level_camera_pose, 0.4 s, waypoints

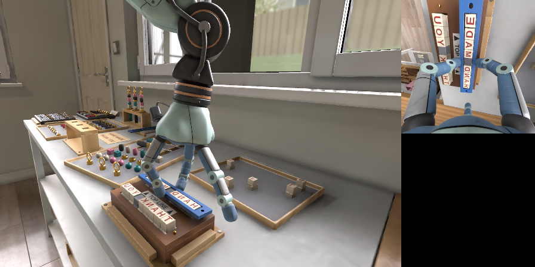R -39 186 327, -16 98 -6, 94 17 28, 90, tips 0 -25 147, 19 12 146, -97 56 127. Base. Camera 1003, 1 25 97, 100 -2 0
R490546332484598494594517528090t500500500i500500500m500500500 B500500500

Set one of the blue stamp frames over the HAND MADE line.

R490547332490600500595509529076t500505498i495493497m500500499
